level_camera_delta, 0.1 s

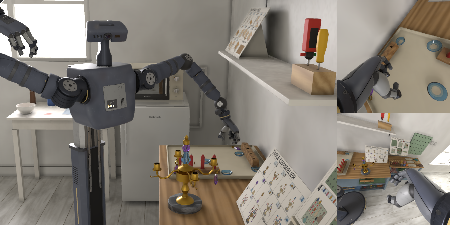R -476 143 1282, 16 94 30, 89 0 -46, 38, tips 15 21 124, 24 73 125, 7 73 125, -10 40 66, -22 39 59. L 337 719 2015, -24 97 0, -90 -23 38, 27, tips 16 -18 107, 16 -76 108, 7 -44 74, -9 -40 66, -21 -39 60. Base. Camera 829, 0 26 97, 100 -1 0

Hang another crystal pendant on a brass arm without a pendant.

R500500500500500500501t500500500i500500500r500500500l500500500 L512509559513488499502t499502501i499498500m500500500r500500499l500500500 B500500500
